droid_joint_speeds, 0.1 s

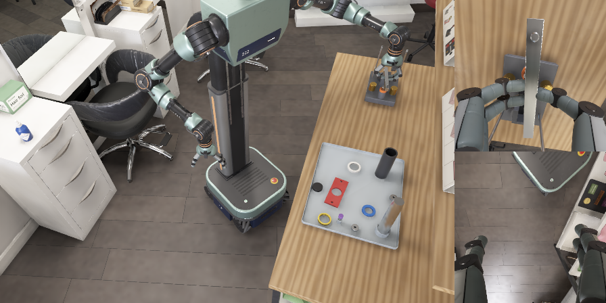R joints -49 31 119 22 -68 -34, 159 -338 817, 0 0 -100, 64 77 0, 126, tips 0 -75 146, 12 74 147, -12 74 147. L joints -2 62 88 -118 85 -144, 415 562 981, 3 1 -100, -79 -62 -3, 10, tips 0 15 129, 12 -13 130, -12 -13 130. Torso joints 850. Base. Camera 1070 -835 2129, -54 36 -77, 61 79 -6

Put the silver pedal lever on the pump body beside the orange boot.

[-0.01, 0.00, 0.00, 0.00, 0.01, 0.00, 0.00, 0.000, 0.000, 0.000, 0.000, 0.000, 0.000, 0.000, 0.000, 0.000, -0.06, 0.02, -0.03, 0.01, -0.12, -0.34, 1.00, 0.000, 0.000, 0.000, 0.000, 0.000, 0.000, 0.000, 0.000, 0.000, 0.001, 0.000, 0.000, 0.00]
